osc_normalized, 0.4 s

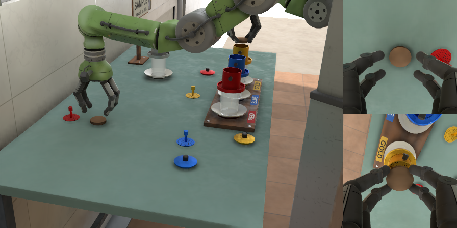R 396 -187 185, 0 0 -100, 56 83 0, 29, tips 18 -23 147, 18 23 146, -18 23 146, -18 -23 146. L 473 368 49, 0 0 -100, 83 56 0, 51, tips 18 34 147, 18 -33 146, -18 -34 147, -18 33 147. Base. Camera -510 994 557, 66 -62 -42, -68 -74 2

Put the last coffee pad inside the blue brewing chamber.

[0.002, -0.003, -0.062, 0.000, 0.000, 0.000, 0.77, 0.000, 0.000, 0.000, 0.000, 0.000, 0.000, 0.000, 0.000, 0.000, 0.000, 0.000, 0.000, 0.003, -0.001, -0.168, 0.000, 0.000, 0.000, 0.20, 0.000, 0.000, 0.000, 0.000, 0.000, 0.000, 0.000, 0.000, 0.000, 0.000, 0.000, 0.000, 0.000, 0.000, 0.000]
